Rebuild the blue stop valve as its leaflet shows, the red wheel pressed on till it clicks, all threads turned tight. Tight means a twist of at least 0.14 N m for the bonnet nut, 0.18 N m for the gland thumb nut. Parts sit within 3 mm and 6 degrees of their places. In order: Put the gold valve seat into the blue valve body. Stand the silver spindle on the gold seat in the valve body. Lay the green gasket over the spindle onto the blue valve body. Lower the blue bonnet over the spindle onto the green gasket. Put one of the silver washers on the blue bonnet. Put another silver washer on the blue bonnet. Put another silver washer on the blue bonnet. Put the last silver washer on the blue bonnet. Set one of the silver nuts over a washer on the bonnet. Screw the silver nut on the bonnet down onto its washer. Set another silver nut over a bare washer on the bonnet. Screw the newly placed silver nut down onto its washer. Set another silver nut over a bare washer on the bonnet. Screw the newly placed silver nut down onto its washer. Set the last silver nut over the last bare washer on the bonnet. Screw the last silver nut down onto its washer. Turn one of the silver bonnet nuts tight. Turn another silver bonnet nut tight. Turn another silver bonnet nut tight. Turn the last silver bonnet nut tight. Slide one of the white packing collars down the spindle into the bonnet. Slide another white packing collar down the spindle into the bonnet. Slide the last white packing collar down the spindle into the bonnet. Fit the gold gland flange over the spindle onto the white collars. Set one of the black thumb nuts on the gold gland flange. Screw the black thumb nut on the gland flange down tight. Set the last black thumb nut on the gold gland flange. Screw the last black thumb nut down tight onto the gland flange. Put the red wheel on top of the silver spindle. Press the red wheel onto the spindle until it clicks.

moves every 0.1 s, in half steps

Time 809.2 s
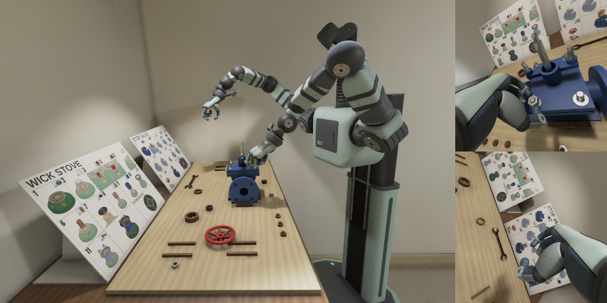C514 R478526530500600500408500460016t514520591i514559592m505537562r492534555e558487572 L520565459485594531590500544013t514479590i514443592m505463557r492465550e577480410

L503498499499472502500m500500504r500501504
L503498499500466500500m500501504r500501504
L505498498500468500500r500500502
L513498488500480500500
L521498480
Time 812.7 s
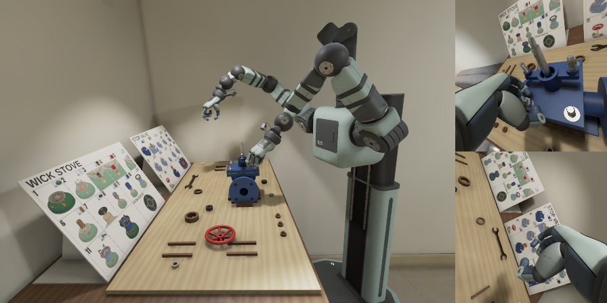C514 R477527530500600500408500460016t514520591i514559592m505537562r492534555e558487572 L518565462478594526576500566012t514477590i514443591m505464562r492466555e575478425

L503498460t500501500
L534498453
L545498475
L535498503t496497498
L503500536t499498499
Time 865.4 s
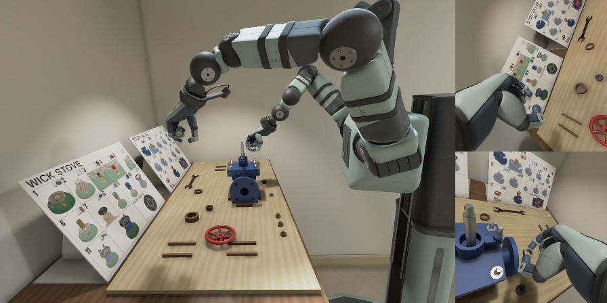C514 R521557487473594479437500578007t515525590i515550592m505538553r492536547e590482518 L468526400500600500586500449011t514478591i514443592m505464562r492466555e550479352

R517500440500492500500
R510518463
R505520483
R504510495
hold
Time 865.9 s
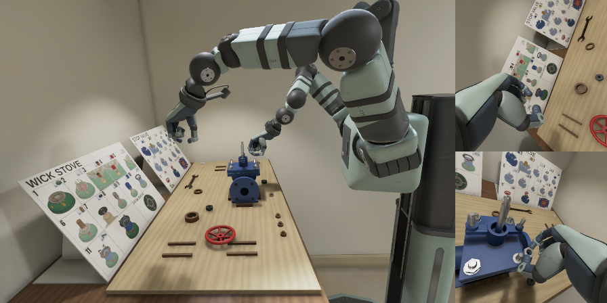C514 R523560479474594478436500576007t515525590i515550592m505538553r492536547e586480511 L468526400500600500586500449011t514478591i514443592m505464562r492466555e550479352

hold
hold
hold
hold
R501500503
hold
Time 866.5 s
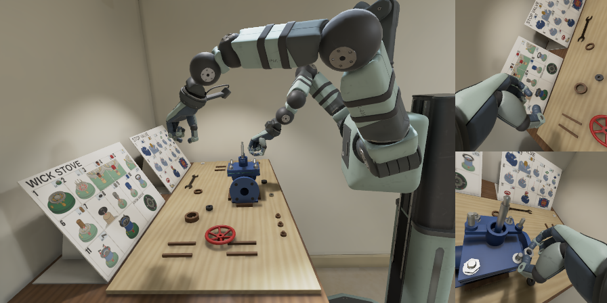C514 R523560480474594478436500576007t515525590i515550592m505538553r492536547e587480511 L468526400500600500586500449011t514478591i514443592m505464562r492466555e550479352

L504498501
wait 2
R500500496
R497502490
R497504490
R498504495
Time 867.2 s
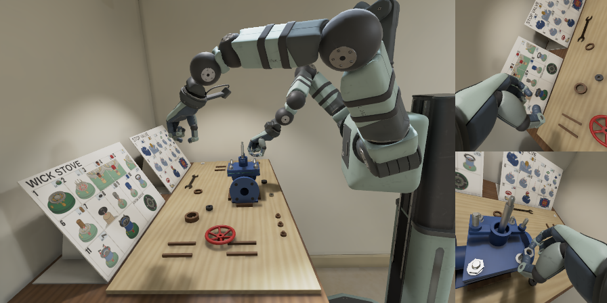C514 R522561478474594478435500576007t515525590i515550592m505538553r492536547e585480509 L468526400500600500586500449011t514478591i514443592m505464562r492466555e550479352

R499504497
R502506501
R504508501
R504510501
R503512499
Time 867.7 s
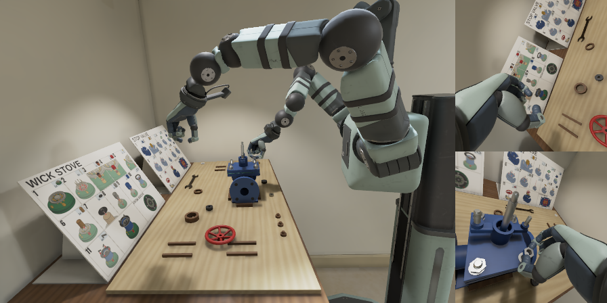C514 R522563478474594478436500576007t515525590i515550592m505538553r492536547e584481509 L468526400500600500586500449011t514478591i514443592m505464562r492466555e550479352

R503514499
hold
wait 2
Rt500502499i500497498
R503500499t500500499i500499500
Rt500499500i500501500
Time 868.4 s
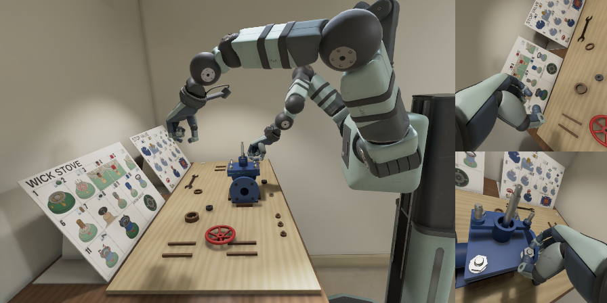C514 R522565478474594478435500576007t514525590i515551592m505538553r492536547e582482508 L468526400500600500586500449011t514478591i514443592m505464562r492466555e550479352

hold
R503498499t500498500i500501500
Rt500498500i500501500
Rt500496500i500504500
Rt500498500
Rm500500501r500500501
Rt500501500i499502499m500499504r500499504
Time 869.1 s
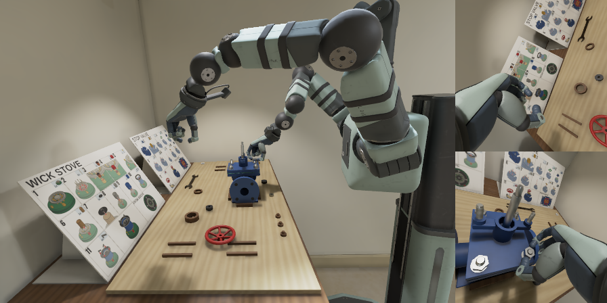C514 R522565477474594478435500576014t514521590i515556592m505538553r492536547e582482508 L468526400500600500586500449011t514478591i514443592m505464562r492466555e550479352

R501500498m500500505r500499505
R491498490t500501500m500500505
R486498481m500500505r500499504
R495500479m500499504r500499504
R512500485m500499503
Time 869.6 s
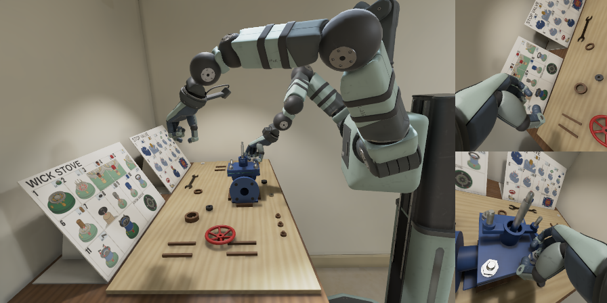C514 R520565474474594478436500576013t514522590i514557591m505537560r492534553e580482505 L468526400500600500586500449011t514478591i514443592m505464562r492466555e550479352

R533498509e510500517
R542498534m500500501r500500501
R525500546
R497498535i500495499
R467498502i500498500
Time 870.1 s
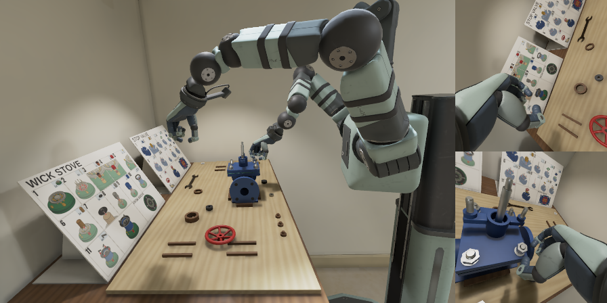C514 R524565480474594478435500576013t514522590i514557591m505537562r492534555e584482512 L469526400500600500586500449011t514478591i514443592m505464562r492466555e550479352

R456500470
R478500459
R510502470t502502499
R539500500t501501500
R550498531
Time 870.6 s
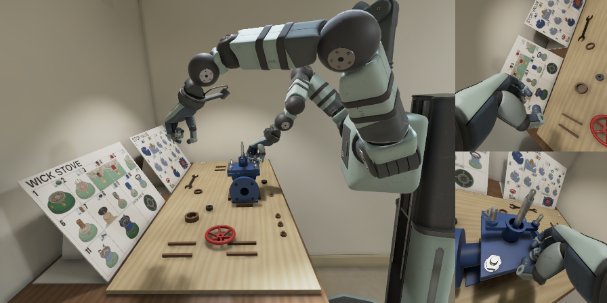C514 R522565474474594478435500576013t514522590i514557592m505537562r492534555e581482506 L468527399501600500586500449011t514478591i514443592m505464562r492466555e550479352

R526498543i500500499
R496498533i500496498
R465500501i500499500
R455502472e465514475
R478498459
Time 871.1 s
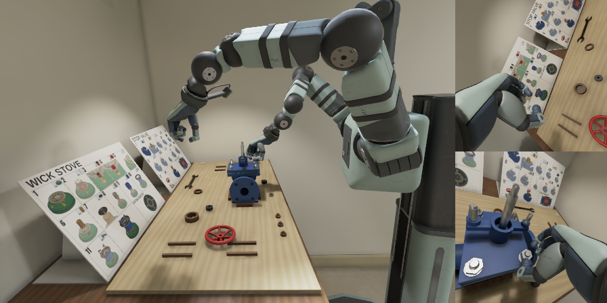C514 R520565478474594478435500576014t513520591i514557592m505537562r492534555e581483509 L469526400500600500586500449011t514478591i514443592m505464562r492466555e550479352

R511500468
R539500498
R548498530
R526498543
R495498535i500496498
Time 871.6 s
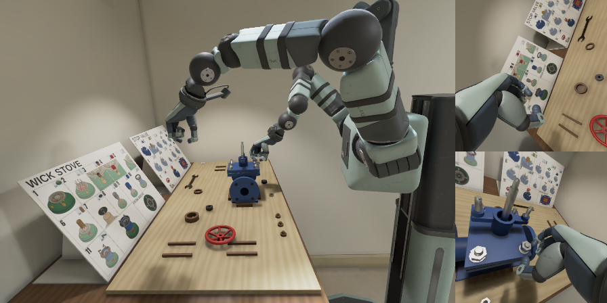C514 R525565479474594478435500576013t515522591i514558592m505537562r492534555e584482510 L468526400500600500586500449011t514478591i514443592m505464562r492466555e550479352

R465500501
R456500470
R478500459
R511500468t502503499
R541500499e508496507
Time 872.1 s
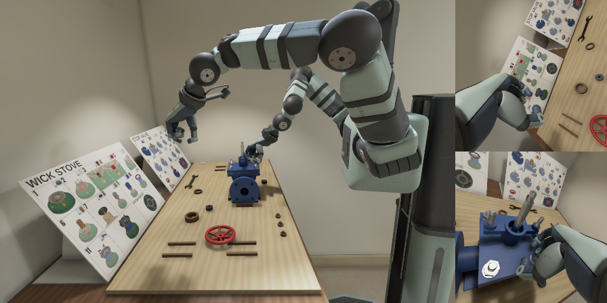C514 R520565474474594478435500576012t514522591i514556591m505537562r492534555e580482505 L468526400501600500586500449011t514478591i514443592m505464562r492466555e550479352

R550498531
R525500545i500499500
R495498535i500496499
R465498501
R456502470
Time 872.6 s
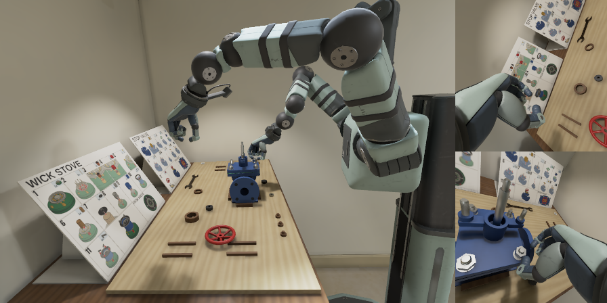C514 R522565480474594478435500576013t512521590i514557592m505537562r492534555e582483511 L469526400500600500586500449011t514478591i514443592m505464562r492466555e550479352

R478500457
R509500467
R539500500t501501500
R548498530
R526500543
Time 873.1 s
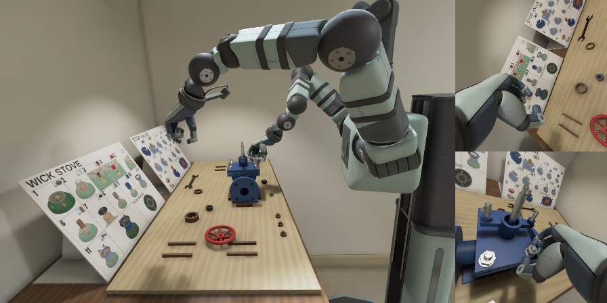C514 R524565476474594478435500576013t515522590i514560593m505537562r492534555e582482508 L468526399500600500586500449011t514478591i514443592m505464562r492466555e550479351

R496498533
R465500501
R455500472e467514476
R478498459t502501500
R508500469t502502499
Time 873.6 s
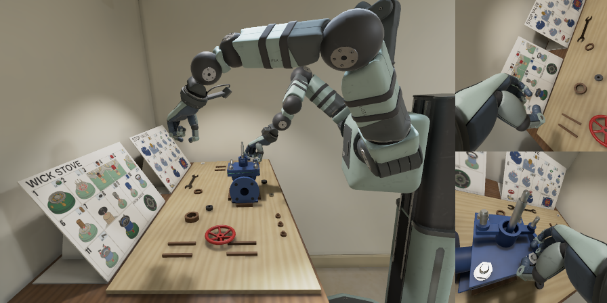C514 R519565475474594478435500576013t514521591i514557592m505537562r492534555e579484507 L468526400500600500586500449011t514478591i514443592m505464562r492466555e550479352

R539500498
R551500529e535480516
R526500543e531488525
R495498535e512504524
R464498503
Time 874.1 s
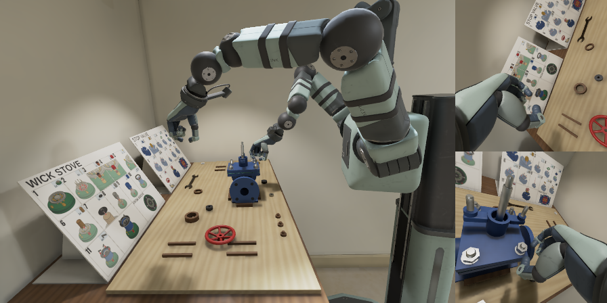C514 R524565480474594478435500576012t514522590i514557592m505537562r492534555e585481510 L469526400500600500586500449011t514478591i514443592m505464562r492466555e550479352

R455500472
R478500459
R509502467
R539500498
R551500529
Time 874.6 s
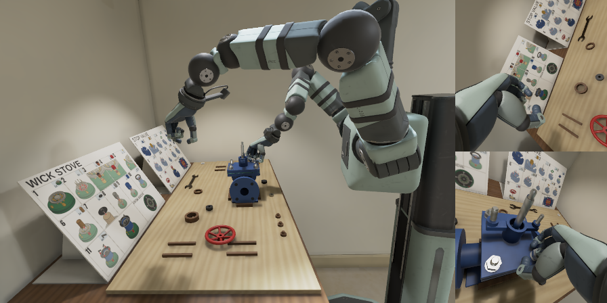C514 R522565474474594478435500576012t514522590i514557592m505537562r492534555e582480504 L468526399501600500586500449011t514478591i514443592m505464562r492466555e550479352

R526500543m500500501
R495500535
R467500502
R457500472
R478498459
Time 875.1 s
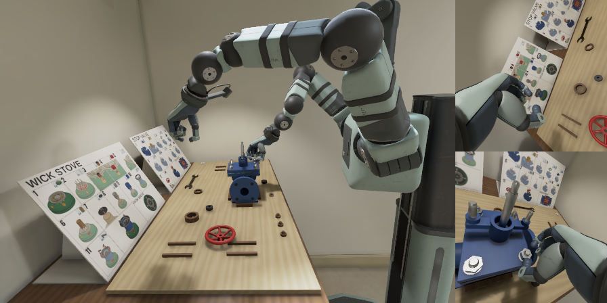C514 R520566478474594478435500576013t512521591i514557592m505537563r492534555e582482507 L469526400500600500586500449011t514478591i514443592m505464562r492466555e550479352

R508500469e487498478
R538500498
R549502528
R527502541
R496500533
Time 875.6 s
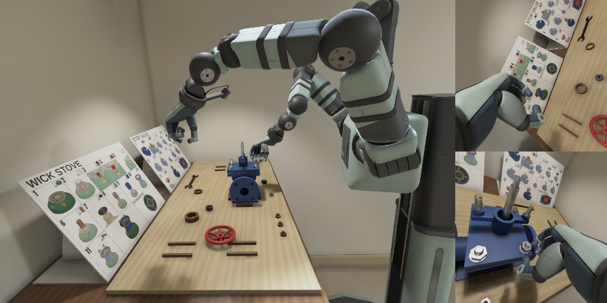C514 R525566479474594478435500576012t514522590i514558592m505537563r492534555e584481509 L468526400500600500586500449011t514478591i514443592m505464562r492466555e550479352

R467498502
R457500472
R478498459
R508500469
R538502498
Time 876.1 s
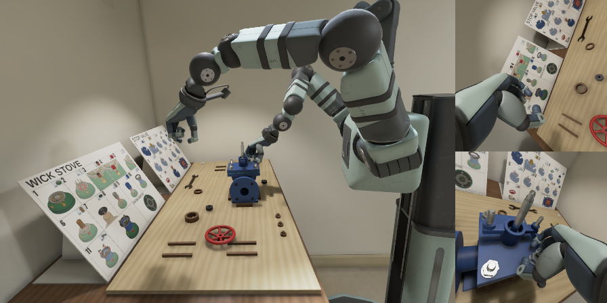C514 R520565474474594478435500576012t514522590i514557592m505537562r492534555e581481504 L468526400501600500586500449011t514478591i514443592m505464562r492466555e549479352

R551502529
R527502541
R496500533e503516536
R467498502
R457500472
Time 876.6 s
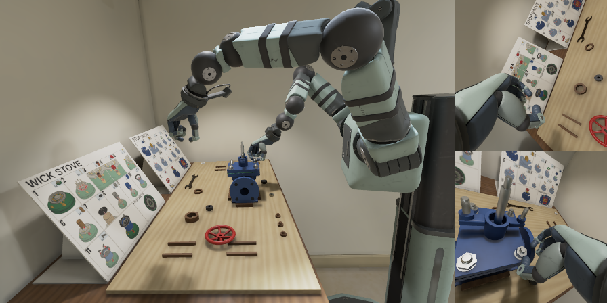C514 R522566480474594478435500576013t512522590i514557592m505537563r492534555e583482510 L469526400500600500586500449011t514478591i514443592m505464562r492466555e550479352

R471498465
R494502478
R517500500
R531500514
R526502515
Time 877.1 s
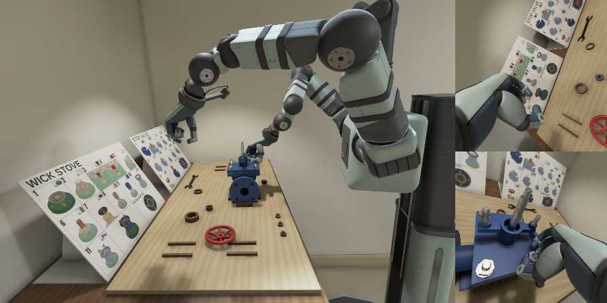C514 R521566476474594478435500576012t514522590i514557592m505537562r492534555e581482507 L468526400500600500586500449011t514478591i514443592m505464562r492466555e550479352

hold
hold
hold
hold
R493498491
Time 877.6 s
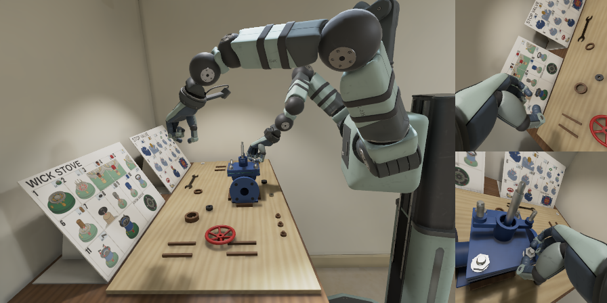C514 R522566477474594478436500576012t514522590i514557592m505537563r492534555e582482507 L468526400500600500586500449011t514478591i514443592m505464562r492466555e550479352

R487498480
R496498477
R511502483
R531504508
R544504530498500499500
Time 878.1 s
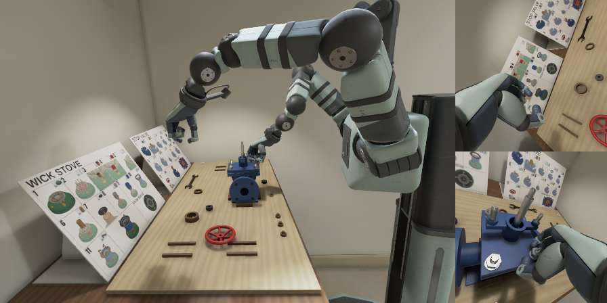C514 R522565474473594478435499576012t514522590i514558592m505537562r492534555e581481504 L468526399500600500586500449011t514478591i514443592m505464562r492466555e550479352

R526504543
R499500536
R470498505
R458500470e465514475
R478500457
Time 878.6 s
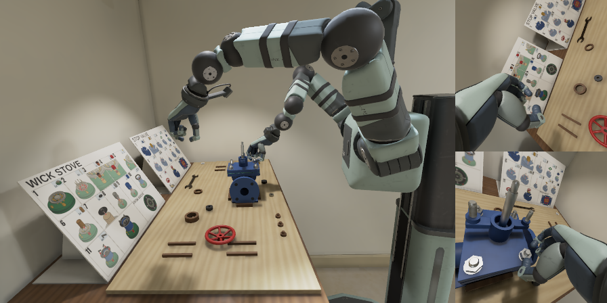C514 R520566478474594477435500576013t512521591i514557592m505537563r492534555e581483508 L469525400500600500586500449011t514478591i514443592m505464562r492466555e550479352

R509502467
R538502496
R550504526
R527504541
R497502533
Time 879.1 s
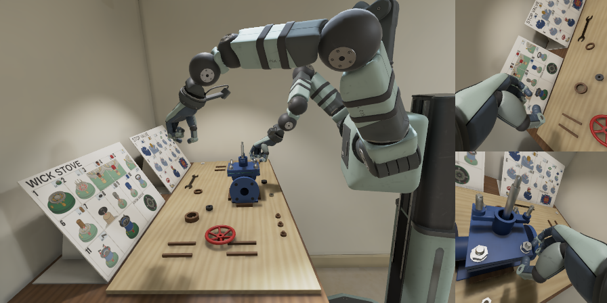C514 R525566478474594478435500576012t514522590i514558592m505537563r492534555e583481509 L468526400500600500586500449011t514478591i514443592m505464562r492466555e550479351

R469500503
R457500472
R478498459
R511500468
R542502493
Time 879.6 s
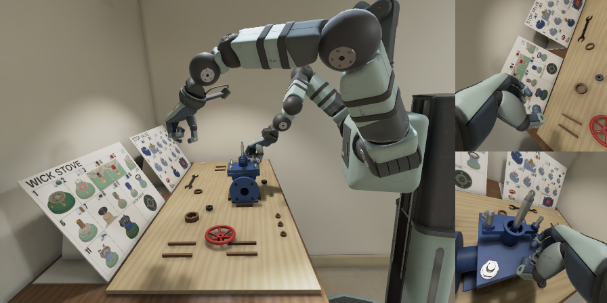C514 R520566474474594478436500576012t514522590i514557592m505537561r492534555e580482505 L468526400501600500586500449011t514478591i514443592m505464562r492466555e549479352

R552504525e520500530
R527504541
R495502535
R467500502
R457500472
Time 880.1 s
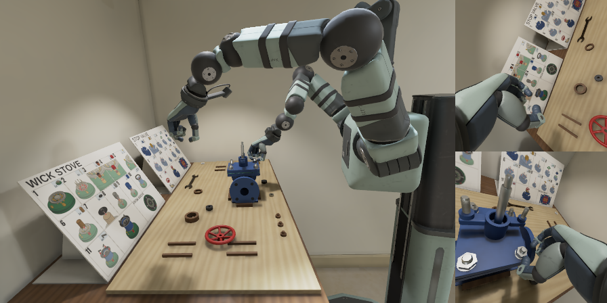C514 R522566480474594478435501576013t512522590i514557592m505537563r492534555e582483510 L469526400500600500586500449011t514478591i514443592m505464562r492466555e550479352

R473498466
R495500479
R518500498
R530502512
R525502512
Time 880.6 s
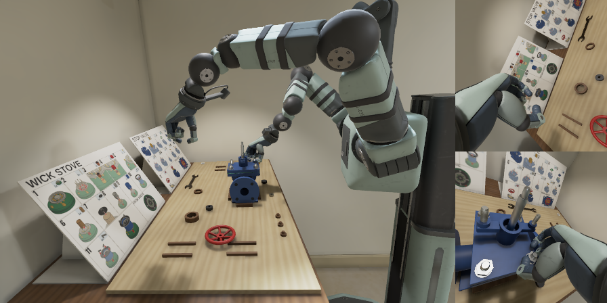C514 R521566477474594478435501576012t514522590i514557592m505537563r492534555e581482507 L468526400500600500586500449011t514478591i514443592m505464562r492466555e550479352

hold
hold
hold
R502482501t500498500i500502500
R505462498t500497500i500503500
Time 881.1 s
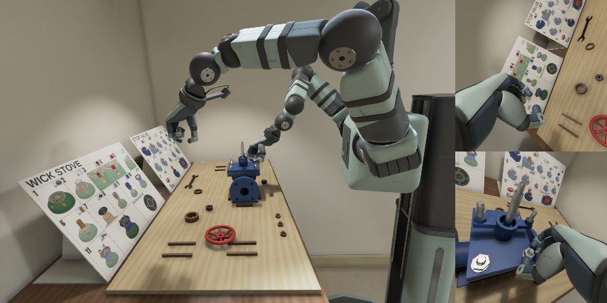C514 R521565477474594478435500576012t514522590i514557592m505537563r492534555e582482508 L468526400500600500586500449011t514478591i514443592m505464562r492466555e550479352

R515454489
R524454482500498500500
R519444484500488500500e535484514
R513434490500478500500e544492535
R517442490500464500500
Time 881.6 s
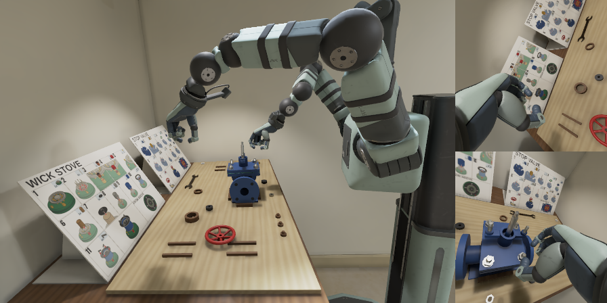C514 R525550473476594476429500571016t514519590i514560592m505537563r492534555e592476511 L468526400500600500586500449011t514478591i514443592m505464562r492466555e550479352

R528464483500452500500
R545516473500448500500
R553562465499450502500
R542574469497460501500
R529568481498470499500
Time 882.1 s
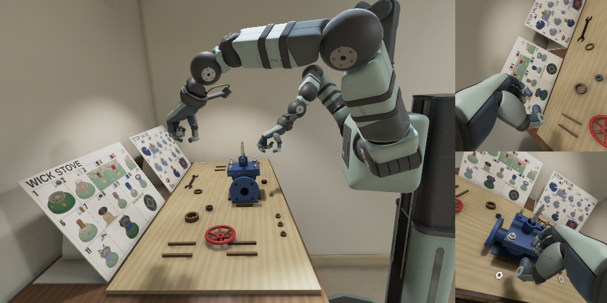C514 R536557466488594468406500534016t514519590i514560592m505537563r492534555e597483524 L468526400500600500586500449011t514478591i514443592m505464562r492466555e550479352

R521564485500472500500e464558537
R514564486500472500500e446600556
R509564493498472499500e453624559
R507566498499474502500
R504566500499476502500
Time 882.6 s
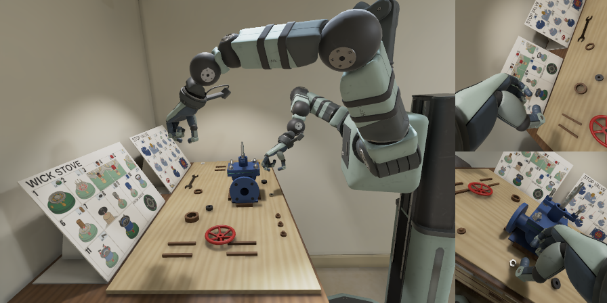C514 R539575463497594466400500508016t514519590i514560592m505537563r492534555e587506536 L468526400500600500586500449011t514478591i514443592m505464562r492466555e550479352

R499566497500478500500
R493562495500482500500
R487550495500488500500
R484534496
R490516498
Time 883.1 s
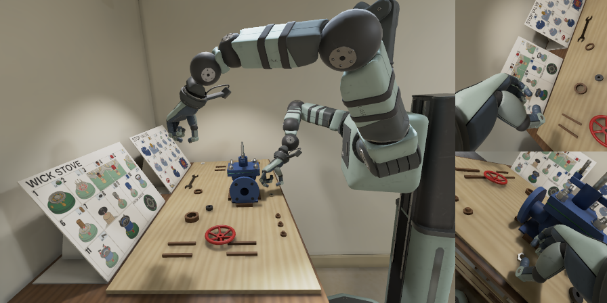C514 R537590463502594466400500494016t514519590i514560592m505537563r492534555e585521540 L468526400500600500586500449011t514478591i514443592m505464562r492466555e550479352

hold
R503498499
hold
hold
hold
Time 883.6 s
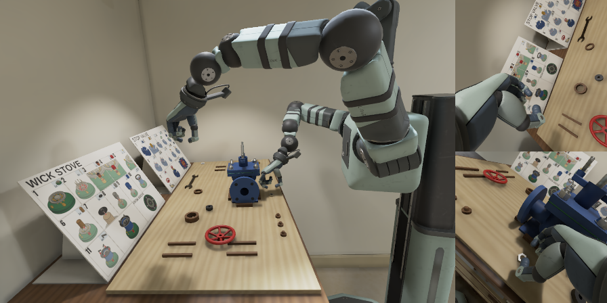C514 R536591462502594466400500495016t514519590i514560592m505537563r492534555e584521540 L468526400500600500586500449011t514478591i514443592m505464562r492466555e550479352

R500512500499502502500
R500524500
R500528500
R500528500500502500500
R501522498
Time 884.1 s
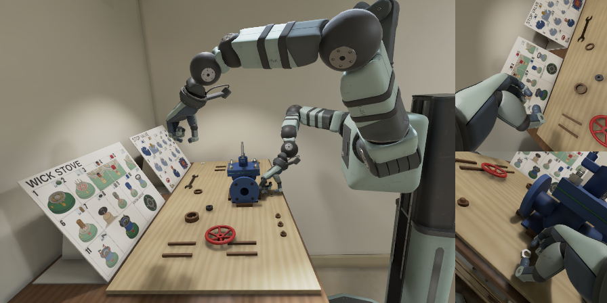C514 R536597462501594466400500496016t514519590i514560592m505537563r492534555e583526540 L468526400500600500586500449011t514478591i514443592m505464562r492466555e550479352

R503516499
hold
hold
hold
Rt500503500i500496500
Rt500505500i500495500
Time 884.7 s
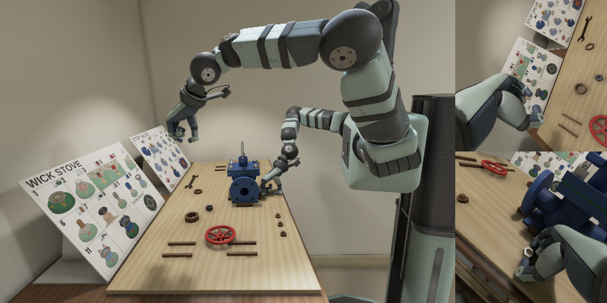C514 R536599462501594466400500496014t514521590i514558592m505537563r492534555e583528540 L468526400500600500586500449011t514478591i514443592m505464562r492466555e550479352

Ri500495500
Ri501495500
Ri501495500
Rt500501500i501495500
hold
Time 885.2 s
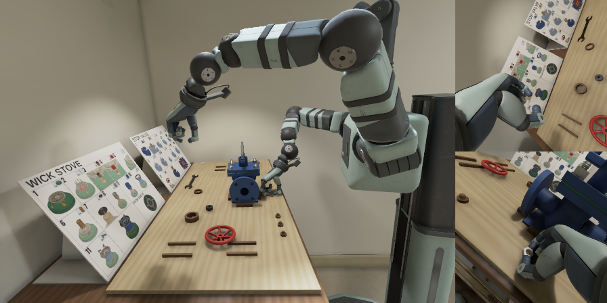C514 R536599462501594466400500496007t514524590i515551592m505537563r492534555e583527540 L468526400500600500586500449011t514478591i514443592m505464562r492466555e550479352

Ri500498498m500500499
Rt500503498i500497497m500500497r500500497
Rt500504498
Rt501505498i501495498m500500497
Rm500500497r500500498
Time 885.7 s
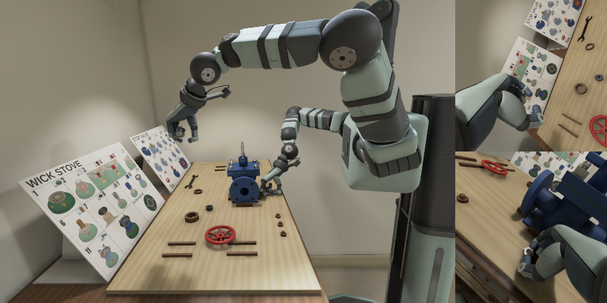C514 R536599462501594466400500496006t515525590i515551591m505537559r492534553e583527540 L468526400500600500586500449011t514478591i514443592m505464562r492466555e550479352

Rr500500498
Rm500500497r500500498
Rr500500498
R503492499
R503476499m500500498r500500498
R507462498e504478500
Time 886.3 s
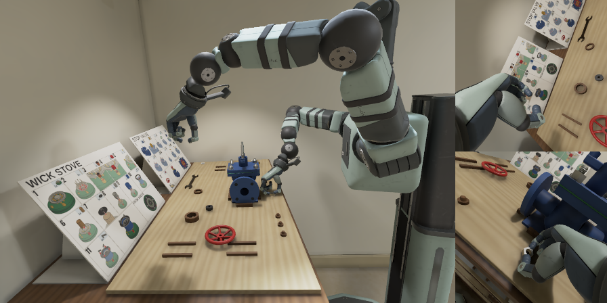C514 R536597462501594466400500496006t515525590i515551591m505537556r492534549e583526540 L468526400500600500586500449011t514478591i514443592m505464562r492466555e550479352

R512452496
R516448493t500504498m500501498r500501499
R514446491
R511438494
R506424496
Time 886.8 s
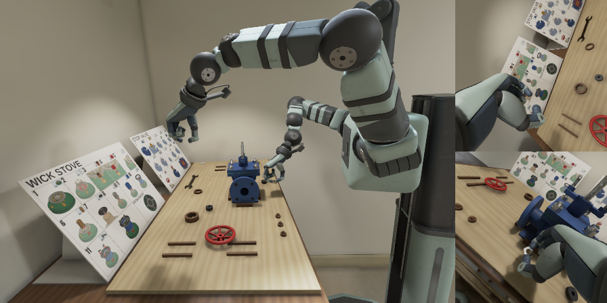C514 R539582461501594465400499496006t515525590i515551592m506538553r492535548e585514538 L468526400500600500586500449011t514478591i514443592m505464562r492466555e550479352

R503416499r500501499
R504416501e530454495
R504428501e525468497
R502452501501498498500
R500474500
